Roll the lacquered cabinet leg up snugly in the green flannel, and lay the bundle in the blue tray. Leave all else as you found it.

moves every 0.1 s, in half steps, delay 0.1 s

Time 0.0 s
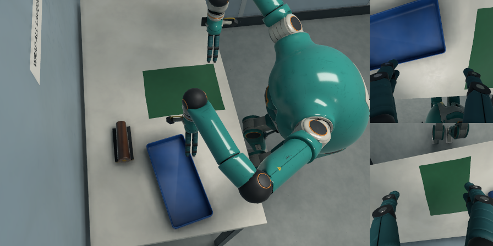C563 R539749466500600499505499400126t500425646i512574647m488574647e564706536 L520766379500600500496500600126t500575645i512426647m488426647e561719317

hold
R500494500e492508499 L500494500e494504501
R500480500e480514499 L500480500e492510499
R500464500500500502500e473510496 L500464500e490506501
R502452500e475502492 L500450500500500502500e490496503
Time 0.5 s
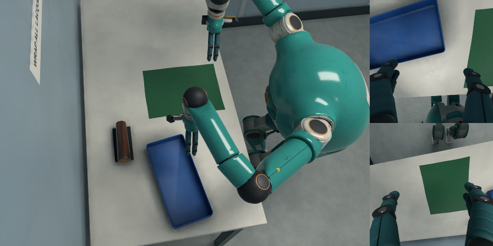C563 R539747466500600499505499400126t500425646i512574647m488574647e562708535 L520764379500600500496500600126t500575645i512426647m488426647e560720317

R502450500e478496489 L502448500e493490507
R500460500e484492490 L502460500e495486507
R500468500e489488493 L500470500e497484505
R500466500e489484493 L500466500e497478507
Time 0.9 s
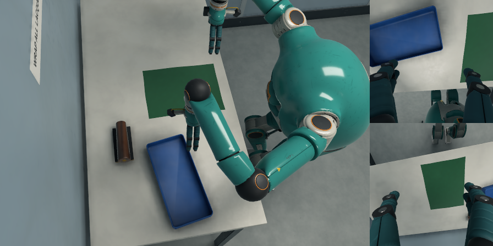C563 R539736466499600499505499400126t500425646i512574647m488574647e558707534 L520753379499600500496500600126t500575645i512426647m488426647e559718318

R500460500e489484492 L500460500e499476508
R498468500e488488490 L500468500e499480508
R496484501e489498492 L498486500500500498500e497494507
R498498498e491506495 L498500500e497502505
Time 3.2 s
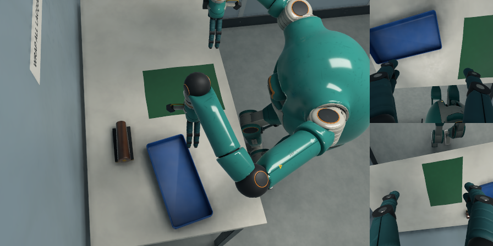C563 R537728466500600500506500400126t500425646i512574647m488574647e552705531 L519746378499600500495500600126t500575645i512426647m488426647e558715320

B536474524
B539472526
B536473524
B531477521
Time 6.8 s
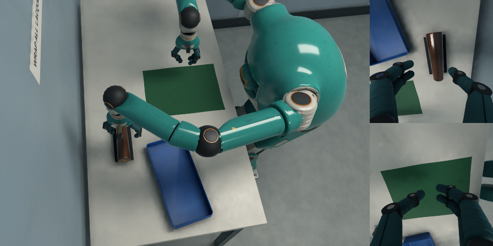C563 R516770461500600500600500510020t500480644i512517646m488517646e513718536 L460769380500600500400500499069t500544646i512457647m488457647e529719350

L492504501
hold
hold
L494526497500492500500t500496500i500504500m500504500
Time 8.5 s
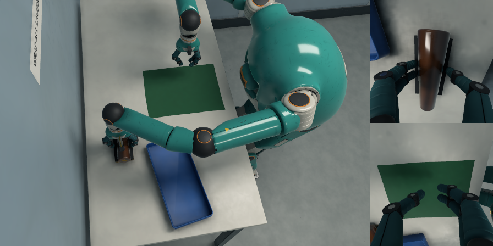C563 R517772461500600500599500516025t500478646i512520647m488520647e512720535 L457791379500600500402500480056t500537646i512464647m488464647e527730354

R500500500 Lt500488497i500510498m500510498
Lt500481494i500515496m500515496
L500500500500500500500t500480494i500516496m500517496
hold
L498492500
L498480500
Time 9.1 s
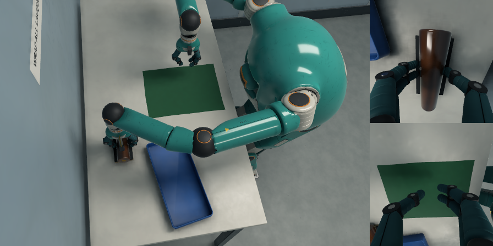C563 R517772461500600500599500516025t500478646i512520647m488520647e512720535 L457791379500600500402500480049t500533645i512467647m488466647e527730354

L500462502
L500450500
L500444500
L500446500
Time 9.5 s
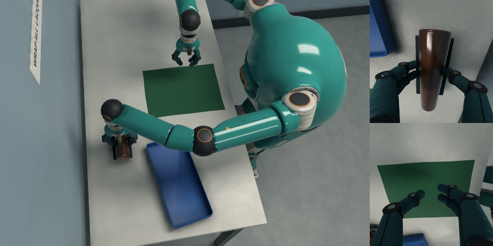C563 R517772461500600500599500516025t500478646i512520647m488520647e512720535 L457785379500600500402500480049t500533645i512467647m488466647e527727354

L500466500
L500488500
hold
hold
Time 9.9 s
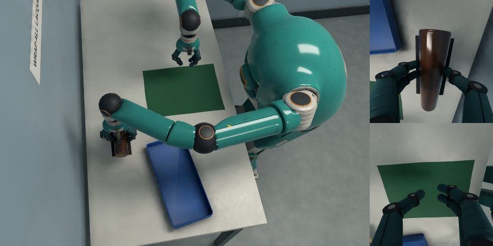C563 R517772461500600500599500516025t500478646i512520647m488520647e512720535 L456777379500600500402500480049t500533645i512467647m488466647e527723354

B497498500
B490492501
B480484501
B471477502
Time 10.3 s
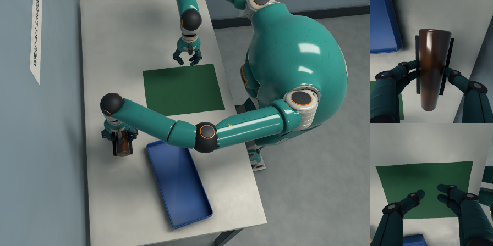C563 R518772463500600500599500516025t500478646i512520647m488520647e514720537 L458778381500600500402500480049t500533645i512467647m488466647e529723356

B466472502
B464470502
B467472502
B472477502
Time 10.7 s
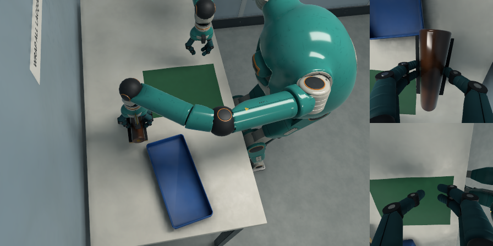C563 R532772477500600500599500517025t500478646i512520647m488520647e525720550 L472777395500600500402500480049t500533645i512467647m488466647e541723369

B481485501
B491493501
hold
hold
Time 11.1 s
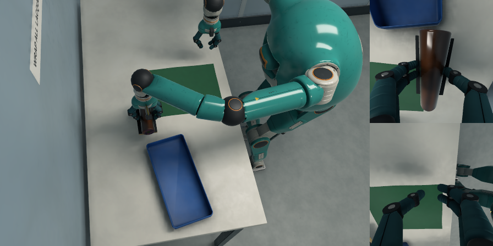C563 R538771484500600500598500517025t500478646i512520647m488520647e532720558 L479777402500600500402499479049t500533645i512467647m488466647e549723377

hold
hold
hold
hold
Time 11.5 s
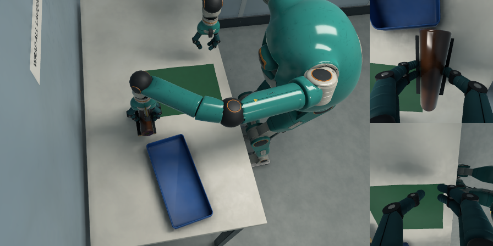C563 R537772484500600500598500517025t500478646i512520647m488520647e532720558 L478777401500600500402500479049t500533645i512467647m488466647e549723377

R500500500
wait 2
L531500532
L562502564500502500500
L576502577
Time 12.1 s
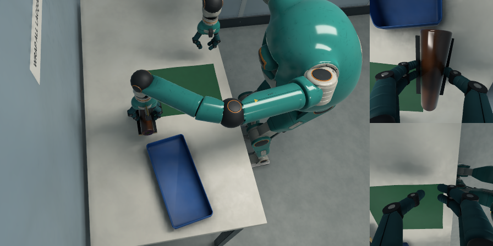C563 R537772484500600500598500517025t500478646i512520647m488520647e532720558 L480778404500600500402500479049t500533645i512467647m488466647e550723375

L575500579500502500500
L573502578500504498500
L573502578
L574502576
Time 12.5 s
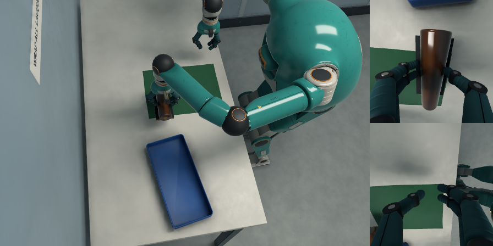C563 R537772484500600500598500517025t500478646i512520647m488520647e532720558 L497778420499600500402499482049t500533645i512467647m488466647e552724370

L574502576500502500500
L572504576500504500500
L566510571
L553524554502502498500
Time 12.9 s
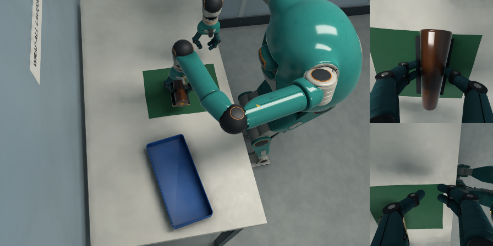C563 R537772484500600500598500517025t500478646i512520647m488520647e532720558 L513779437499600499401499483049t500533645i512467647m488466647e551724372

L536540537
L517550517
L505548505
L500538500
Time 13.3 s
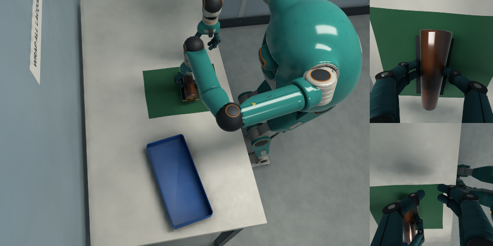C563 R537772484500600500598500517025t500478646i512520647m488520647e532720558 L521787445500600500401500484049t500533645i512467647m488466647e549729376

L500524500m500516496
L500516500t500486497i500511498m500511498
L498514500t500498499i500501500m500502500
L498512500498500500500t500505500i500495500m500495500
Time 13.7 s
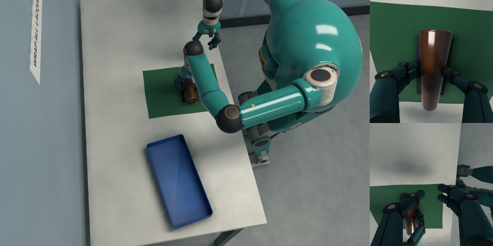C563 R537771484500600500598500517025t500478646i512520647m488520647e532720558 L521791446500600501401500484049t500534645i512467646m488467646e550732376

L500512498t500507501i500494501m500494501
Lt500508501i500493501m500493501
Lt500508500i500492501m500492501
Lt500507500i500492501m500492501
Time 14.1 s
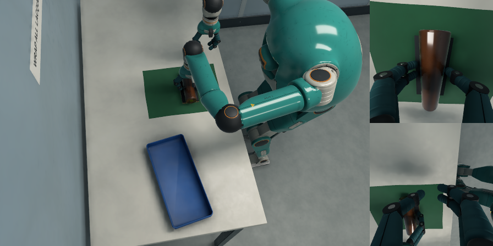C563 R537772484500600500598500517025t500478646i512520647m488520647e532720558 L521791446500600500401500484053t500536645i512466646m488466646e549732376

R501506496 L502496498t500502500
R506514491 L502472498t500498500i500499500m500493502
R508520489 L500450498i500502500m500498501
R508520489 L503444496t500498500i500501500m500501500
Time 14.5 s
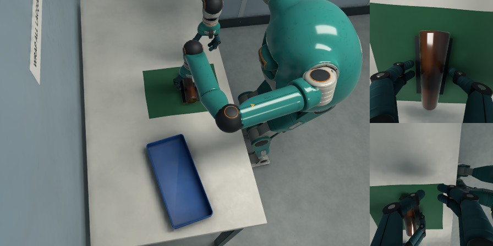C563 R538773483500600500598500517025t500478646i512520647m488520647e531721557 L521789446500600500401500484068t500543646i512458647m488458647e549730376

R508520487 L520456489t500491500i500509500m500511499
R506520487500502500500 L539474477t500488500i500512500m500511499
R506522487 L553490467t500488500i500512500m500512500
R506522487 L557500464t500488500i500512500m500512500
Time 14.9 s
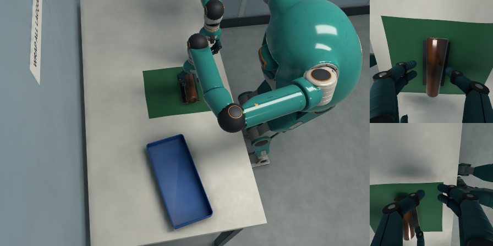C563 R539778480500600500599500517025t500478646i512520647m488520647e530723554 L526780443500600500401500484053t500535646i512465647m488465647e551725372

R506520487 L557508466t500495500i500512500m500512500e524496456
R508520489 L555516467t500495500i500506500m500505500
R508520489 L552520469t500496500i500505500m500505500
R508520489 L548522468t500495499i500503499m500502499
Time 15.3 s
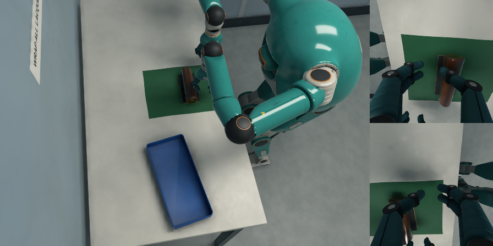C563 R541782477500600500599500516025t500478646i512520647m488520647e529727551 L538781435499600500401499484030t500525646i512478647m488477647e556725362

R506520487 L548524470t500499500i500502500m500501500
R506522487500502500500 L548524470t500499500m500501500
R506516491 L534518480
L514508492m500501500
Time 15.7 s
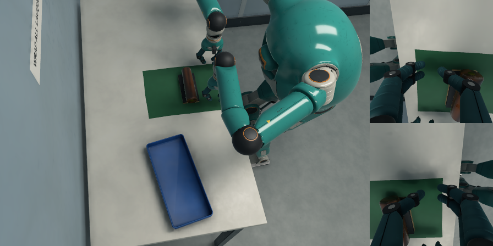C563 R543787475500600500599500516025t500478646i512520647m488520647e527730548 L549786429500600500401500484025t500521645i512480647m488479646e562728354

Lm500501500
hold
Lt500502500i500498500m500499500
L491482503t500511500i500490500m500490500
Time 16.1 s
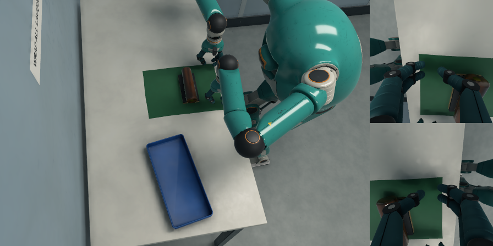C563 R543787474500600500599500516025t500478646i512520647m488520647e527730547 L550787428500600500401500484024t500521645i512480647m488480646e563728353

L482458507t500519500i500482500m500482500
L474448511t500524500i500476500m500475500
L466452518t500520500i500479500m500479500
L457466525m500487500
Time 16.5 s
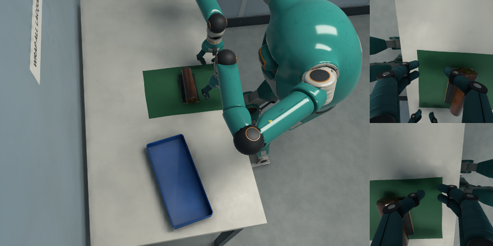C563 R543787474500600500599500516025t500478646i512520647m488520647e527730547 L547780429500600500401500484056t500538646i512464647m488464647e561724355

L450482530
L447494533
L447500535
L447500535
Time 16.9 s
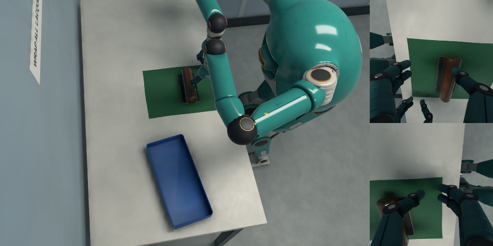C563 R543787474500600500599500516025t500478646i512520647m488520647e527730547 L537775435500600500401500484081t500550646i512451647m488452647e556722363

L447500533
L447500533
L447500533
L463500524
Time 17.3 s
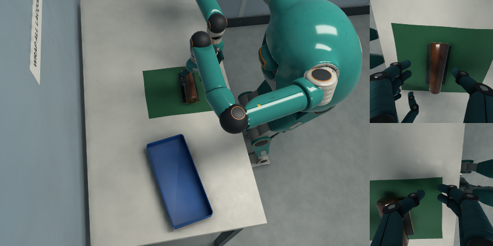C563 R543787474500600500599500516025t500478646i512520647m488520647e527730547 L525775443501600500401501484081t500550646i512451647m488451647e551723373

L484500509
L498500502
hold
hold
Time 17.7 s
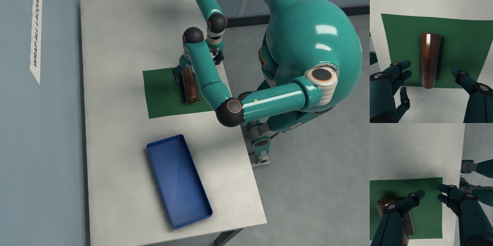C563 R543787474500600500599500516025t500478646i512520647m488520647e527730547 L520775446500600500401500484082t500550646i512451647m488451647e549723377

L498518502
L495540503e500514500
L497552506500502500500
L497550504
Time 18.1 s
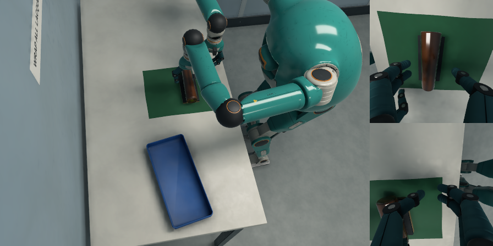C563 R543787474500600500599500516025t500478646i512520647m488520647e527730548 L520780446500600500401500484082t500550646i512451647m488451647e549725377

L500550502
L500546500
L500536500
L500526500
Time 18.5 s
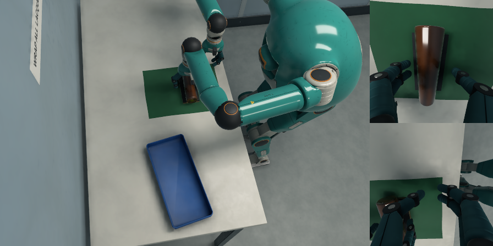C563 R543787474500600500599500516025t500478646i512520647m488520647e527730548 L520790447500600500401500485082t500550646i512451647m488451647e549730378

L500516500
hold
hold
L500500500t500494500i500505500m500505500
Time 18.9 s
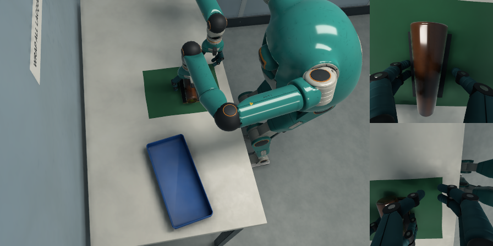C563 R543787474500600500599500516025t500478646i512520647m488520647e527730548 L520794447500600500401500485082t500550646i512451647m488451647e549732378

Li500511500m500510500
Lt500493500i500505500m500499500
Lt500501500i500499500m500499500
Lt500497500i500500499m500501500
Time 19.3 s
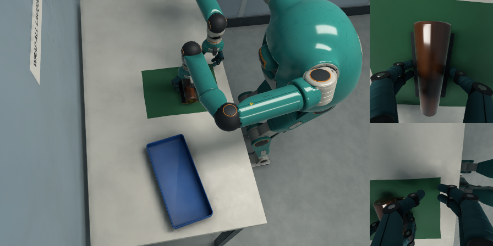C563 R543787474500600500599500516025t500478646i512520647m488520647e527730547 L520794447500600500401500485070t500544646i512457647m488455647e549732378

Lt500487499i500509499m500513499
Lt500481497i500515498m500517498
Lt500499500i500501500m500501500
Lt500493499i500506500m500505500
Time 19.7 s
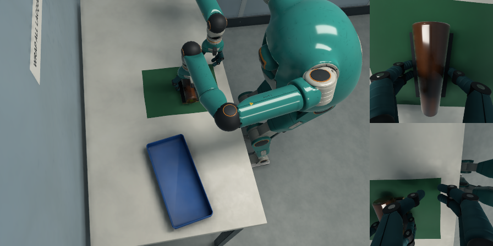C563 R543787474500600500599500516025t500478646i512520647m488520647e527730547 L520794447500600500401500485067t500542646i512457647m488458647e549732378

Lt500486498i500511499m500510499
L500498500t500481496i500515498m500514498
L500490500t500482497
L500478500t500482497i500515498m500514498
L500462500t500483497
L500448500i500514499m500513499
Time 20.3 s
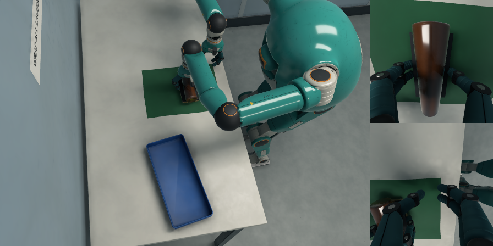C563 R543787474500600500599500516025t500478646i512520647m488520647e527730547 L520791447500600500401500485065t500540645i512458646m488459646e549731378

L500442500t500484498i500513499
L500448500m500512499
L500470500t500485498
hold
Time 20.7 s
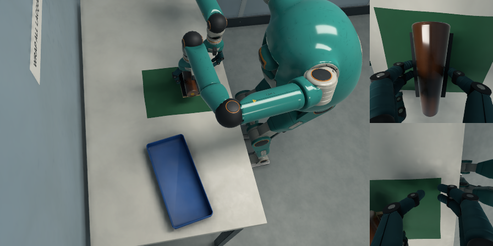C563 R543787474500600500599500516025t500478646i512520647m488520647e527730548 L520780447500600500401500485065t500540645i512458647m488459647e549725378

hold
hold
B504503499
B512510498
B522518497
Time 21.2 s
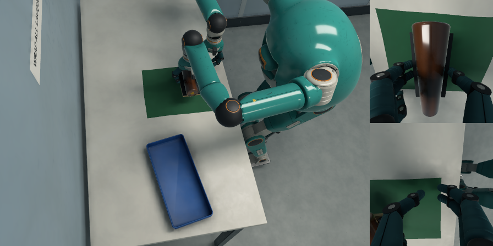C563 R542787474500600500599500515025t500478646i512520647m488520647e527730547 L519780446500600499401500485065t500540645i512458647m488459647e548725377

R495502495500500500500 B530525496
B535528496
B536529495
B532526495
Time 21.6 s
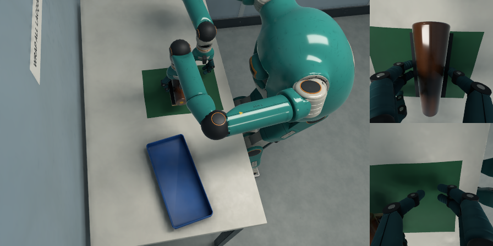C563 R531787462500600500599500514025t500478646i512520647m488520647e518730537 L507780434500600500401500486065t500540645i512458647m488459647e537725367

B525521496
B516514498
hold
hold
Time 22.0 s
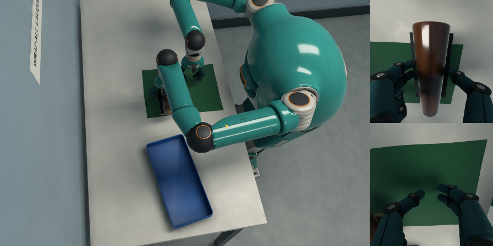C563 R522788452500600500599500513025t500478646i512520647m488520647e509730527 L498780425500600500401500487065t500540645i512458647m488459647e526725356

hold
hold
hold
hold
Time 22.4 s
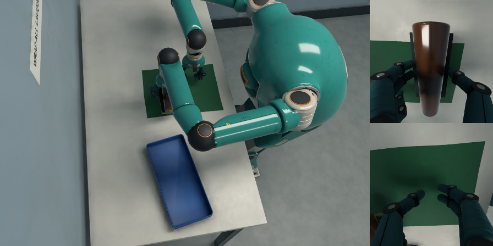C563 R523787453500600500599500513025t500478646i512520647m488520647e509730527 L499780426500600500401500487065t500540645i512458647m488459647e527725357

hold
L497498495
L474498472
L452498448500498500500
